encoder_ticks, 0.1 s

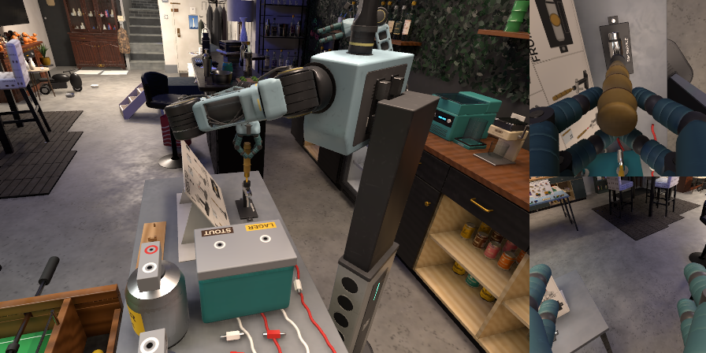R joints 11 58 49 118 95 -88 85, 433 -399 638, 83 44 -35, 45 -89 -7, 112, tips 19 -66 131, 19 66 131, -19 66 131, -19 -66 131. L joints 68 38 -82 119 72 -93 128, 373 90 266, 0 0 -100, -65 -76 0, 21, tips 19 18 131, 19 -19 131, -19 -7 128, -19 8 128. Torso joints 927. Base. Camera -352 790 735, 59 -65 -49, -72 -69 4
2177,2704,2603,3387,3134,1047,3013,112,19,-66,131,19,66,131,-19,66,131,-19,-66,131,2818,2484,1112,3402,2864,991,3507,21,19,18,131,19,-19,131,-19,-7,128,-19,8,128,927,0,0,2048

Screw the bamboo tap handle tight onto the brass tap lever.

2177,2704,2604,3386,3134,1047,3012,112,19,-66,131,19,66,131,-19,66,131,-19,-66,131,2823,2485,1107,3398,2867,995,3431,6,19,3,126,19,5,122,-19,4,122,-19,-3,122,927,0,0,2048
